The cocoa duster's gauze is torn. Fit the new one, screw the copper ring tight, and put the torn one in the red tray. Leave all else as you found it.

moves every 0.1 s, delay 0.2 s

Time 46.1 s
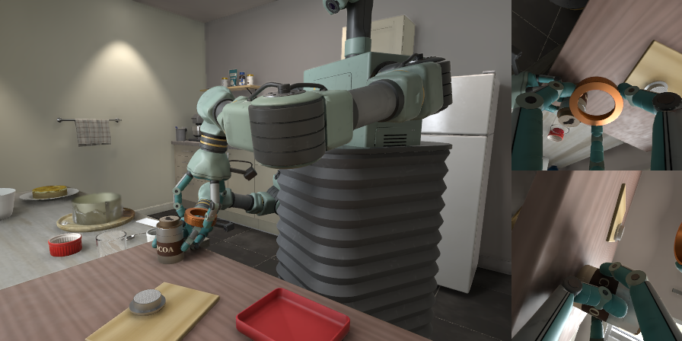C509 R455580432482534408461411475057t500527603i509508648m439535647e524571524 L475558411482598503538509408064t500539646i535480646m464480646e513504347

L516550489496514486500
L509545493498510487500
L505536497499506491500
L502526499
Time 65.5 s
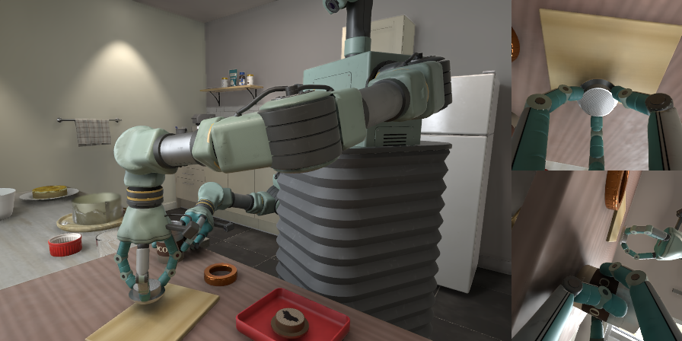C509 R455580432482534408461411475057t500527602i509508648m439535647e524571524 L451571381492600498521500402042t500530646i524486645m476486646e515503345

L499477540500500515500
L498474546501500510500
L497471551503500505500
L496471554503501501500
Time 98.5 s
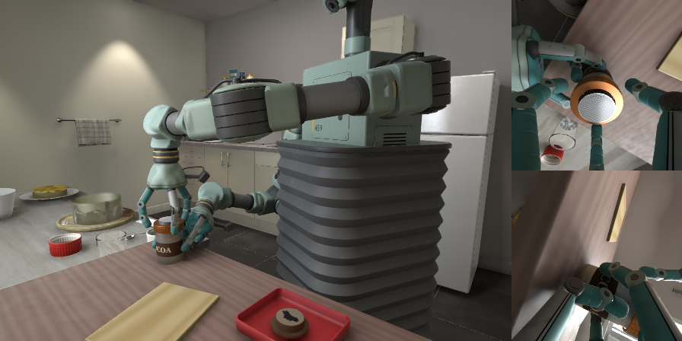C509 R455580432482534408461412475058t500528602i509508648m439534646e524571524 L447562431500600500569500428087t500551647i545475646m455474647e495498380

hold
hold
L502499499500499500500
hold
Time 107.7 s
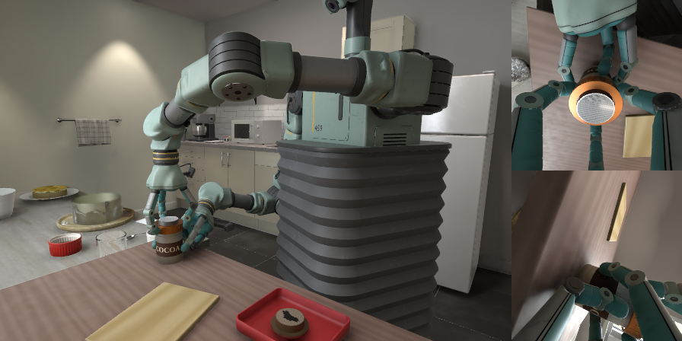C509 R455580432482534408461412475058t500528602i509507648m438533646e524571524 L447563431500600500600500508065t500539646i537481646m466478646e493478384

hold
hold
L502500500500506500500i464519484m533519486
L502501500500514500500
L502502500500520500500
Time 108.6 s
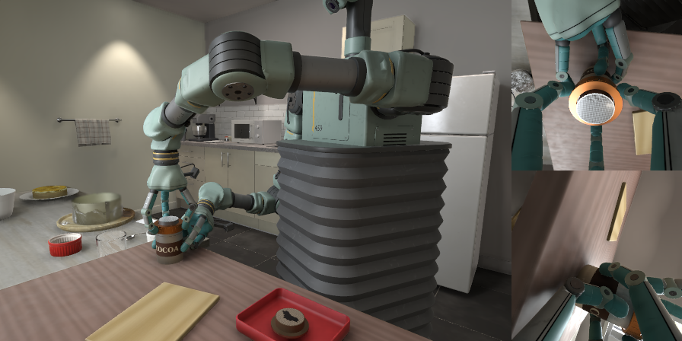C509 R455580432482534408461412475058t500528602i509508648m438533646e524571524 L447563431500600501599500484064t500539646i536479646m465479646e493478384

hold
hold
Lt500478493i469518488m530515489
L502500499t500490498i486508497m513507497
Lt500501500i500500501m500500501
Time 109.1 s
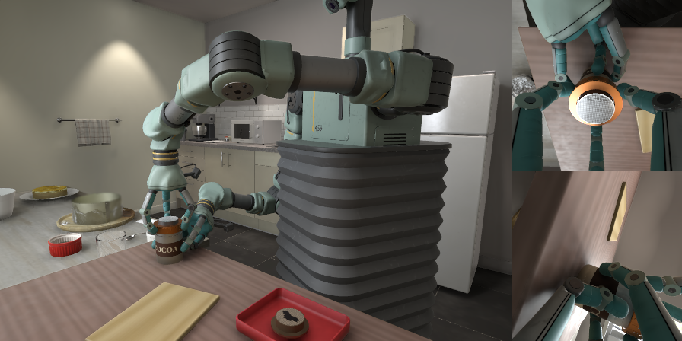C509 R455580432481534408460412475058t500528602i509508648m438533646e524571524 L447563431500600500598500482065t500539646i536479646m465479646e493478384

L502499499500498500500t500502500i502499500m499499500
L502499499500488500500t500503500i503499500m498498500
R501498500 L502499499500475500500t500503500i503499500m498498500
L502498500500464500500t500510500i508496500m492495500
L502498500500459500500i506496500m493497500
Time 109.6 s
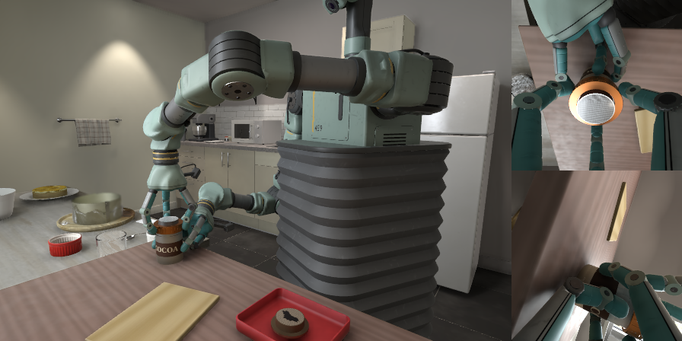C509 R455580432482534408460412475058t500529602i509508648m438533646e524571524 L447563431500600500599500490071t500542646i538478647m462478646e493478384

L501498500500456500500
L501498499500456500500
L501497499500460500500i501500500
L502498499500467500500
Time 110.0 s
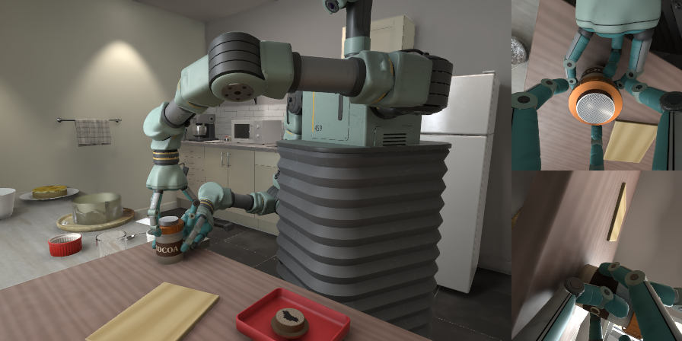C509 R455580432482534408460412475058t500528602i509507648m438533646e524571524 L447563431500600500589500546087t500551646i544474647m456475646e493478384

L502498500500479500500
hold
hold
hold
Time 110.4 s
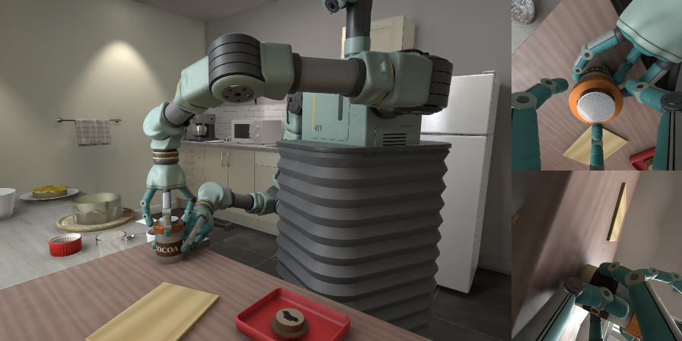C509 R455580432482534408460412475058t500529602i509507648m438533646e524571524 L447562431500600500571500571087t500552646i545474647m455475646e493479384

hold
Lt500491501i493504500m508504500
Lt500488501i490506500m511506500
Lt500488500i490506500m511506500
Lt500497500i496502500m504502500
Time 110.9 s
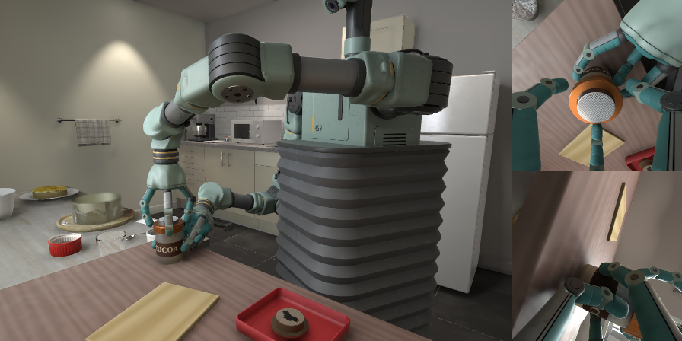C509 R455580432482534408460412475058t500529602i509507648m438533646e524571524 L447562431500600500570500571080t500547647i542476647m458476646e493479384

Lt500487497i483510496m516509496
Lt500475492i468518487m531518488
Lt500467487i459523479m539522480
Lt500469488i461522480m538521481
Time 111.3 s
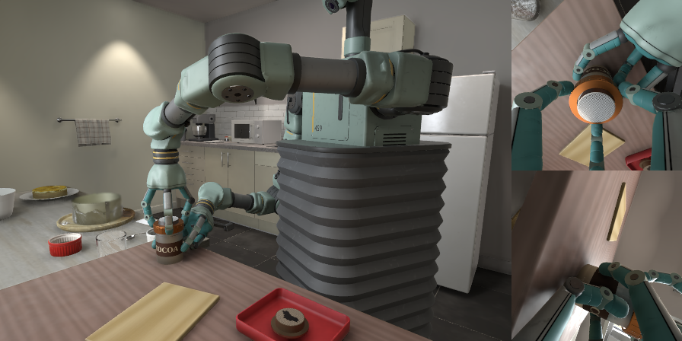C509 R455580432482534408460412475057t500528602i509507648m438533646e524571524 L447562431500600500570500571065t500540646i536479647m465480646e493479384

L501499499500502500500t500471489i463522482m536520482
L500500500500506500500t500473490i465521483m535519483
L500501500500510500500t500474491i466521484m534519484
L501501500501512501500i467521485m533518485
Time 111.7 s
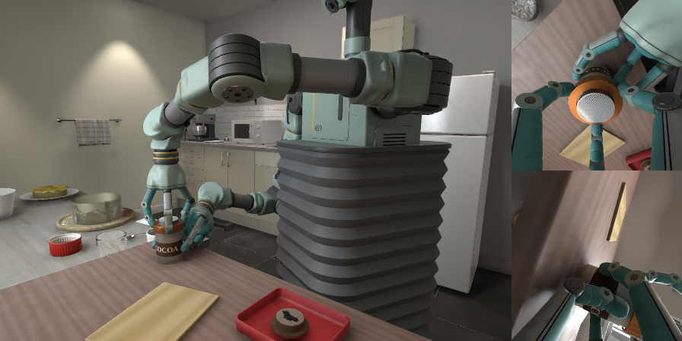C509 R455580432482534408461412475058t500529602i509507648m438533646e524571524 L447563431500600500572500569064t500539646i536479646m465481646e493479384

L501501500501511501500t500475491m534517485
R502499499
L501501500500503500500
hold
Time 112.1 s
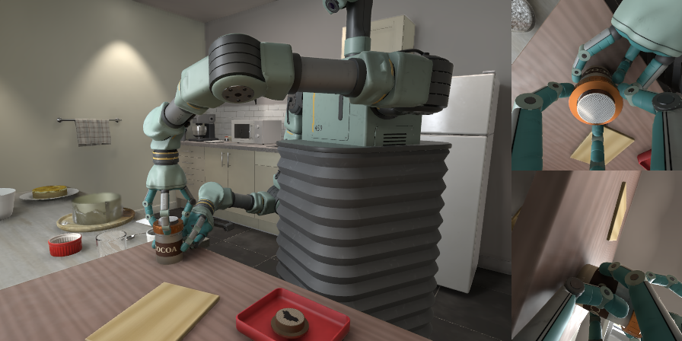C509 R455580432481534408460412475058t500528602i509507648m438532646e524571524 L446563431500600500580500560064t500539646i535478646m464481646e493479384

hold
Lt500474491i468523484m536516484
L501500500501503500500
L501500500501507500500
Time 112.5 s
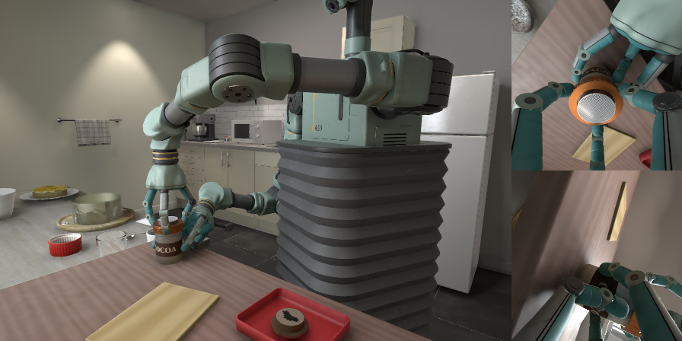C509 R455580432481534408460412475058t500528602i509508648m437533646e524571524 L446563431500600500580500560064t500539646i535479646m465481646e493479384

L501500501501511500500
L502500501500513500500
L502500501500511500500
hold
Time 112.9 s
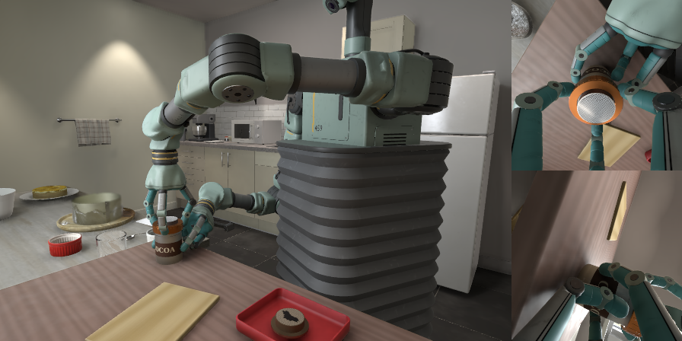C509 R455580432481534408460412475058t500529602i509508648m437533646e524571524 L446563431500600500586500551064t500539646i536479646m465480646e493479384

L501500500501503501500
hold
hold
hold
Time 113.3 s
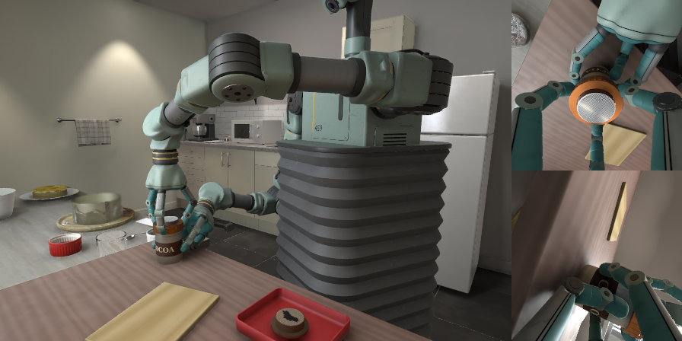C509 R455580432481534408460412475058t500528602i509508648m437533646e524571524 L446563431500600500588500547064t500539646i536479646m465481646e493478384

L501502500500504500500
L501504500500507500500
L501505501500512500500
L502505501501517500500
L502505500501520500500t500473491i466523484m536516484
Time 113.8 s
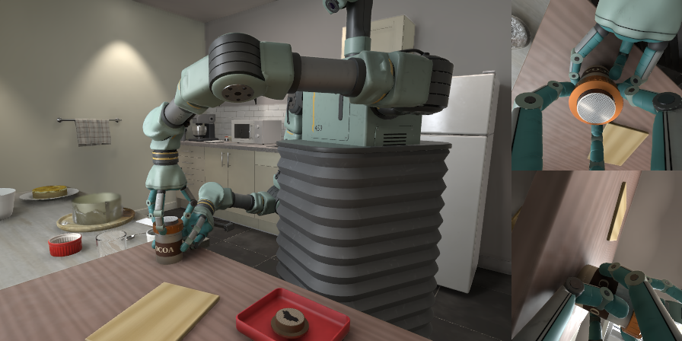C509 R455580432481534408460412475058t500529602i508508648m437533646e524571524 L446563431500600500591500542064t500539646i536479646m465481646e493478384

L502505500500520500500
L501505499500514500500
hold
hold
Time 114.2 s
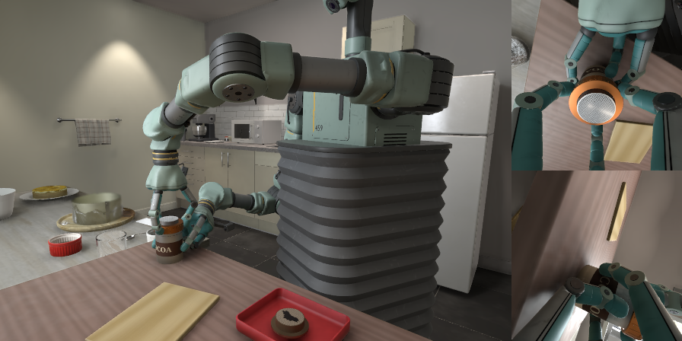C509 R455580432481534408460412475058t500528602i508508648m437533646e524571524 L446563431500600500598500522064t500540646i536480646m466481646e493478385

L502505500
hold
Ri510506500m497502501
Ri508505499m499501502
Ri508505499m501499503
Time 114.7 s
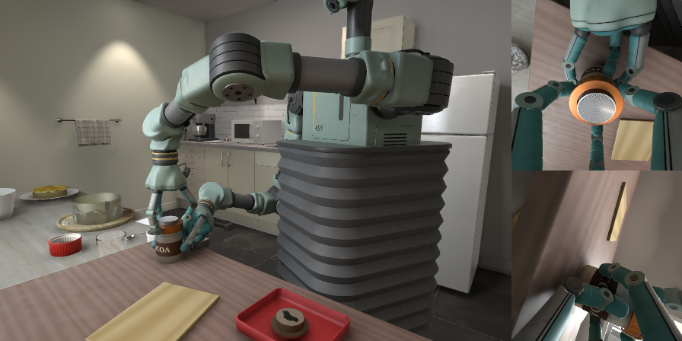C509 R455580432481534408460412475058t500528602i508508648m437533646e524571524 L446563431500600500598500519064t500540646i536480646m466481646e493478385

Ri510505500m501499502
Ri506503501m499500501 Lt500472490i464522483m535517484
Ri503502502m496503500
Ri500500501m493505498
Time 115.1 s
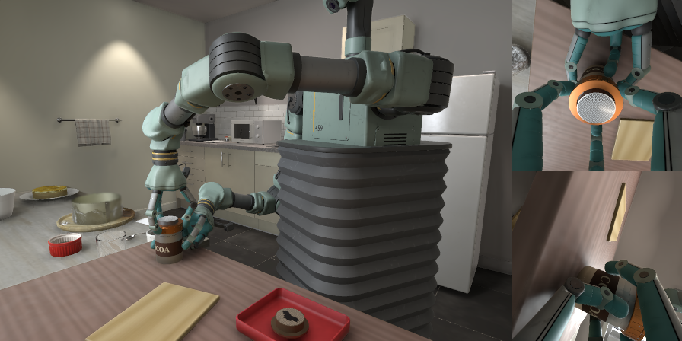C509 R455580432482534408461412475069t500529602i520515647m434534648e524571524 L446563431500600500598500518064t500540646i537480646m466480646e493478385

Ri500499500m493505497
Ri501499499m496504498
Ri502499498m499503499
Lm535518483
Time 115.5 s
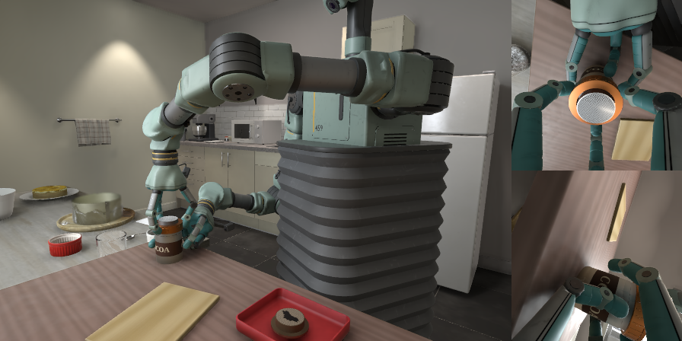C509 R455580432482534408461412475074t500528602i520514648m427539646e524571524 L446563431500600500598500518064t500539646i537480646m466480646e493478385

Ri502499499m500502500
hold
Lt500472490i463521482m535519483
R501499501 Lt500478494i471516489m527515490
R502498506 L502504500t500492499i489506498m510505498
R503497514 L502503500t500501500i501500500m499500500
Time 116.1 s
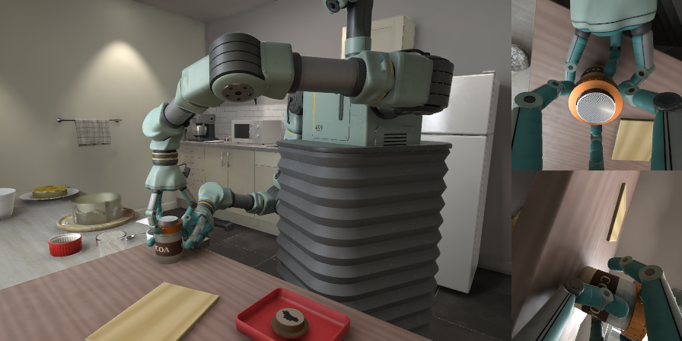C509 R455580432482534408461412475077t500528602i523513647m426542645e524571524 L446563431500600500598500518064t500539646i537480646m467480645e493478385

R506494527 L502502500t500502500i501499500m499499500
R508491538 L502500500t500503500i502499500m498499500
R510483545 L502496500t500504500i503499500m497498500
R510475546 L503491500t500513500i510494500m488493500
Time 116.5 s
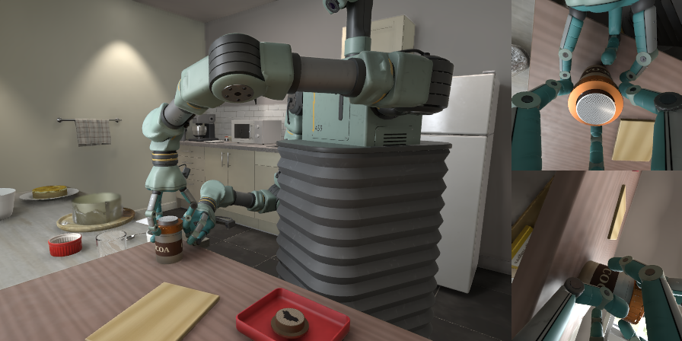C509 R456578441482535408460412475077t500529602i523513647m427542645e527570531 L446564431500600500598500518070t500542646i539479646m464479646e493479385

R509466542 L503481499500500502500t500520500i516490500m481490500
R508461537 L505472498501500504500i513491501m484491501
R507458533 L514465496502500508500t500509500i507495500
R507459530 L527464494503500513500i502498500m497498500
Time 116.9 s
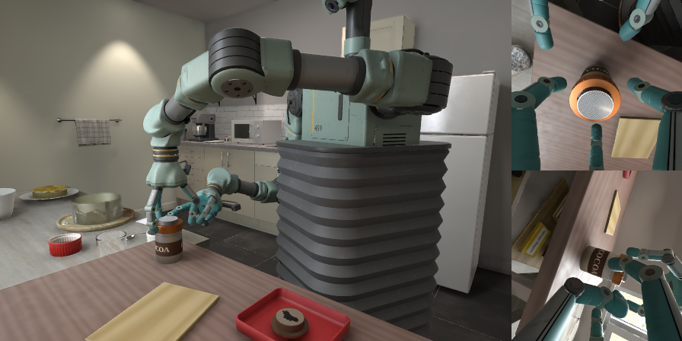C509 R459566458482535408461412475077t500528602i523513647m427542645e529565544 L447557431497600501598503518107t500562646i554470647m447469646e493474383

R506467523 L542470491503500516500e521471455
R505477515 L550478490503500516500e522479456
R503488507 L550486491504500515500e520487463
L543490492503500513500
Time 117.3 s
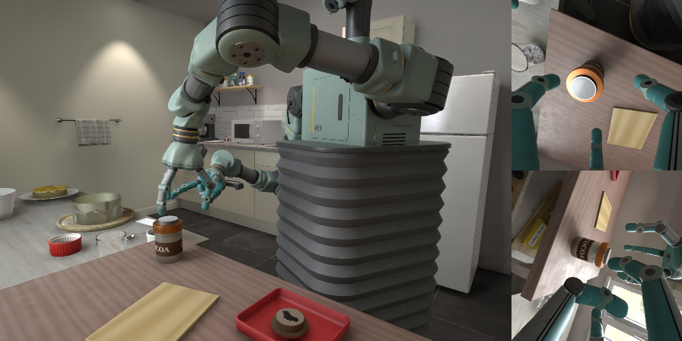C509 R461555466482535408461412475077t500529602i523513647m427542645e529560553 L461547428478597504596521518110t500563646i554469647m446468646e500464368

L531493494503500509500
L520495497502500506500
L511497498
hold
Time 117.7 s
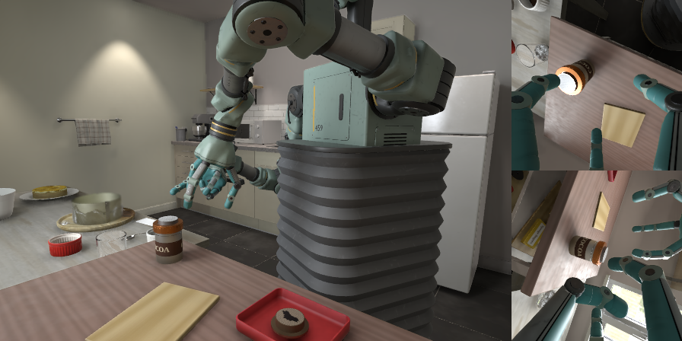C509 R461555467482534408461412475077t500529602i523513647m427542645e529560554 L470544426467594508593532519110t500563646i554469647m446468646e505461360

hold
hold
hold
Rt500489516i509505500m525486505
Rt500457539i516509500m535480501
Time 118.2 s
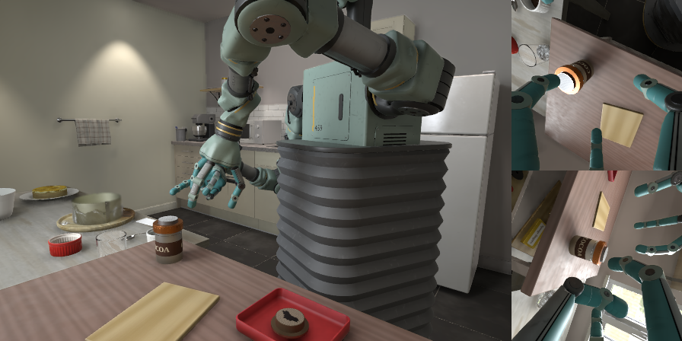C509 R461555467482534408461412475077t500528602i523513647m427542645e529560553 L471544426466594507593532519110t500563646i554469647m446468646e505461359

Rt500422541i522513500m524487500
Rt500432528i523514500m502499497
Rt500451508
Rt500477500
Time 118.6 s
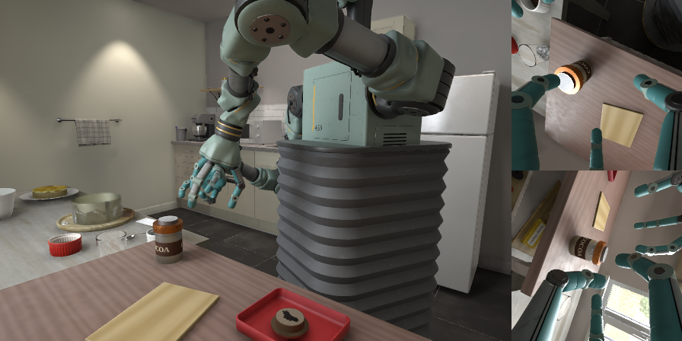C509 R461555467482534408461412475065t500475644i539523647m456526648e529560553 L471544426467594507593532519110t500563646i554469647m446468646e505461359

hold
hold
hold
hold
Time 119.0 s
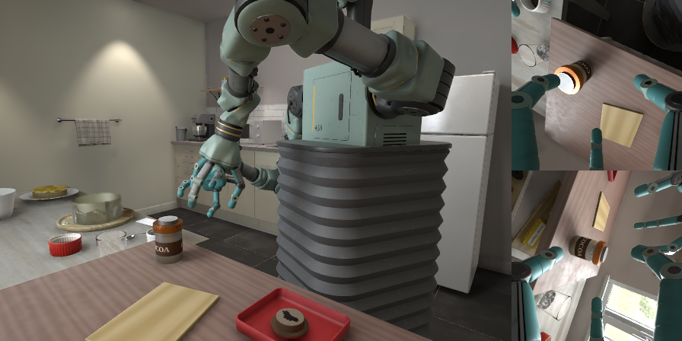C509 R461555467482534408461412475104t500440647i552530647m448530647e529560553 L471544426467594507593532519110t500563646i554469647m446468646e505461359

hold
hold
hold
hold
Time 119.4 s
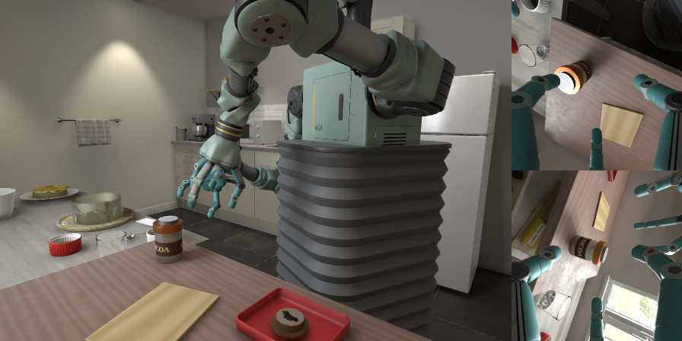C509 R461555467482534408461412475105t500440647i552530647m448530647e529560553 L471544426467594507593532519110t500563646i554469647m446468646e505461359

hold
hold
hold
hold
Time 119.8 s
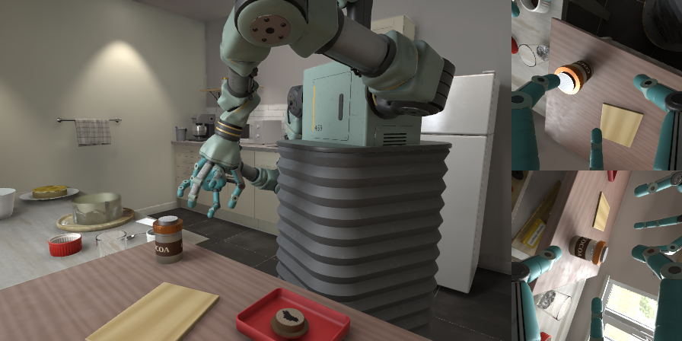C509 R461555467482534408461412475105t500440647i552530647m448530647e529560553 L471544426467594507593532519110t500563646i554469647m446468646e505461359

done
